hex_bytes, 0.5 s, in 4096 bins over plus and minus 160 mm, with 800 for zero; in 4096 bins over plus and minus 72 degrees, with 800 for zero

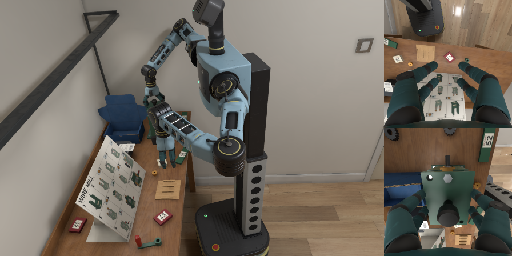R -300 889 1460, -1 100 -1, 100 0 -5, 77, tips 19 -46 131, 19 47 131, -19 47 132, -19 -46 132. L -154 756 822, 1 100 0, 6 0 -100, 37, tips 19 27 131, 19 -26 131, -19 -26 131, -19 26 131. Base. Camera 1897, -5 59 80, 100 8 0

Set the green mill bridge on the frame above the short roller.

7FB808837800800800721800800800800800800800800800800800800800800800800800800AA7800800800800800800800800800800800800800800800
